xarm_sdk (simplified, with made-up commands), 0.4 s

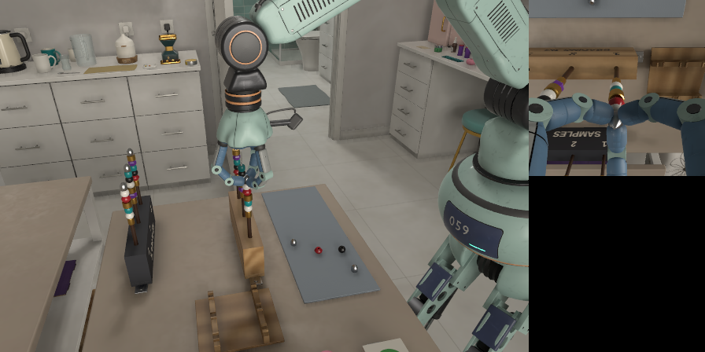R 544 -133 191, 1 0 -100, 73 68 0, 7, tips 0 -12 131, 9 5 131, -10 6 131. Base. Camera 816 456 562, -41 -78 -48, -88 48 -3
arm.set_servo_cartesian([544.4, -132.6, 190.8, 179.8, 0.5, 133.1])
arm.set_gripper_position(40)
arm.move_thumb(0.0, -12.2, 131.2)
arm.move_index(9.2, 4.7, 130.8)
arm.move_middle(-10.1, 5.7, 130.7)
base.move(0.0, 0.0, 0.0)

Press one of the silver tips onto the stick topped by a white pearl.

arm.set_servo_cartesian([543.4, -132.7, 190.7, 179.8, 0.5, 133.1])
arm.set_gripper_position(139)
arm.move_thumb(0.0, -22.0, 131.6)
arm.move_index(17.8, 10.5, 131.2)
arm.move_middle(-18.5, 10.4, 131.1)
